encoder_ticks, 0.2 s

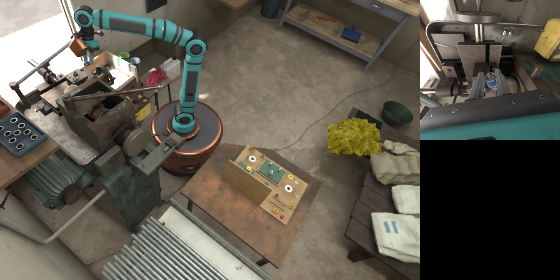R joints 47 -8 90 15 90 -60, 465 -346 1142, 28 8 -96, -25 97 1, 24. Base. Camera 1039 720 2077, -52 -25 -82, -58 80 13
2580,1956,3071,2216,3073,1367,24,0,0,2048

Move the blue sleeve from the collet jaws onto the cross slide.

2581,1926,3161,2199,2984,1458,16,0,0,2048
